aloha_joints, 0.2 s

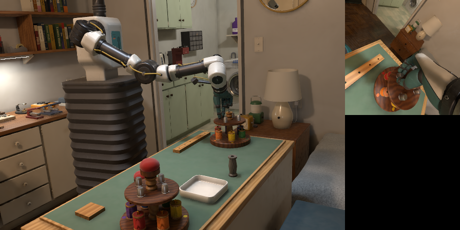R joints 52 -8 47 33 -94 -81, 597 -34 130, 1 0 -100, -2 100 0, 15, tips 15 30 125, 24 60 125, 6 60 126, -10 41 59, -21 40 53. Torso joints 446. Base. Camera 886 -1386 479, -35 91 -24, 94 34 -7
[0.913, -0.139, 0.827, 0.568, -1.645, -1.413, 0.15, 0.015, 0.030, 0.125, 0.024, 0.060, 0.125, 0.006, 0.060, 0.126, -0.010, 0.041, 0.059, -0.021, 0.040, 0.053, 0.446, 0.000, 0.000, 0.000]

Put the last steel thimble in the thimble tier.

[0.912, -0.140, 0.827, 0.568, -1.644, -1.414, 0.25, 0.015, 0.025, 0.124, 0.024, 0.066, 0.125, 0.006, 0.066, 0.126, -0.010, 0.041, 0.060, -0.021, 0.040, 0.054, 0.446, 0.000, 0.000, 0.000]
